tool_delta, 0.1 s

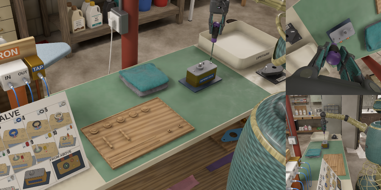R 357 767 1547, 2 100 4, -99 1 15, 31. Base. Camera 1043, 2 60 80, 100 -3 0

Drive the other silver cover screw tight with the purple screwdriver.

R500499501499500484491 B500500500
